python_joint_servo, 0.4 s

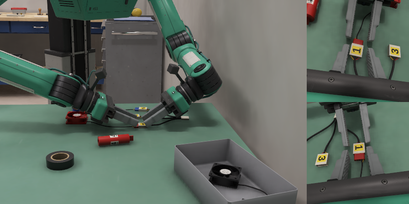R joints 0 61 -41 111 -74 10 -65, 471 -239 24, 57 70 -44, 77 -64 -1, 32. L joints 39 -9 -47 54 78 -86 90, 499 -206 21, -52 -64 -57, -77 63 0, 33. Torso joints 762. Base. Camera 1173 -978 394, -62 73 -30, 76 65 2
right.servo_j([0.000, 1.064, -0.721, 1.933, -1.295, 0.174, -1.128])
right.gripper.move(0.032)
left.servo_j([0.680, -0.155, -0.828, 0.937, 1.360, -1.494, 1.567])
left.gripper.move(0.033)
torso.move(0.762)
base.move(0.000, 0.000, 0.000)

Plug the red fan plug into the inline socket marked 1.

right.servo_j([-0.091, 1.237, -0.619, 2.085, -1.213, 0.140, -1.099])
right.gripper.move(0.037)
left.servo_j([0.719, -0.107, -0.820, 1.073, 1.403, -1.553, 1.688])
left.gripper.move(0.039)
torso.move(0.761)
